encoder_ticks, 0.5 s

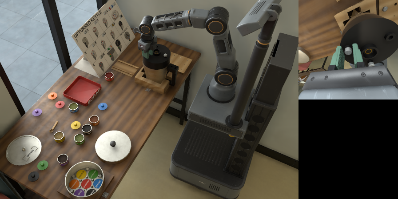R joints -9 12 101 0 68 24, 478 66 232, 0 0 -100, -26 -97 0, 24. Torso joints 432. Base. Camera -59 1211 1420, 26 -57 -78, -91 -42 0
1945,2180,3196,2047,2819,2323,24,432,0,0,2048

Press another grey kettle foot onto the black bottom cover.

1947,2173,3182,2047,2839,2322,0,432,0,0,2048
